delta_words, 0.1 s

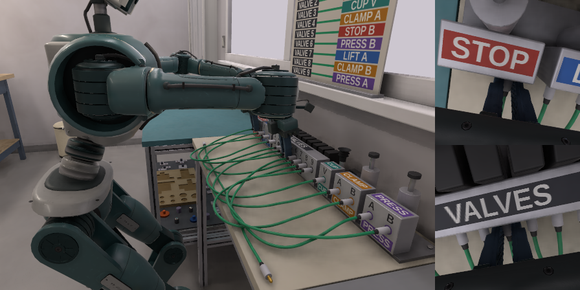R 220 326 830, 21 98 5, 23 0 -97, 12. L 156 327 1109, 21 98 5, 22 0 -98, 12. Base. Camera 1184, 0 34 94, 100 0 0

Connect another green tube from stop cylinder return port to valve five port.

R left 1 near 1 tipaway 0 open 15 L left 1 open 15
